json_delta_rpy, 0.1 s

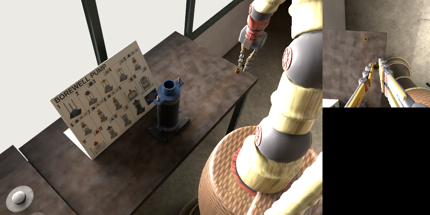R 275 -472 153, 0 -1 -100, -100 6 0, 16. Base. Camera 82 470 1060, 33 -49 -81, -84 -55 -1

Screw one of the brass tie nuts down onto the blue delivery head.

{"arm": {"position": {"x": 7.8, "y": 16.5, "z": 10.7}, "rotation": {"roll": -0.3, "pitch": -0.1, "yaw": 2.6}, "grip": 0.00}}
